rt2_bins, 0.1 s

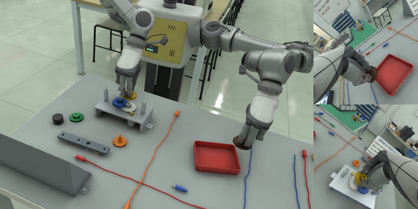R 589 8 131, 0 0 -100, 100 -10 0, 15, tips 16 35 134, 26 66 136, 7 66 135, -11 45 64. L 673 403 128, 0 0 -100, -100 10 0, 9, tips 16 -37 134, 26 -63 136, 7 -61 135, -11 -46 63. Camera 1286 244 648, -78 -15 -61, -27 96 11

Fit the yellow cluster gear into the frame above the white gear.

0 128 127 127 128 128 128 254 128 128 128 128 128 128 128 128 128 128 128 128 128 128 128 128 128 128 255 128 128 128 128 128 128 128 128 128 128 128 128
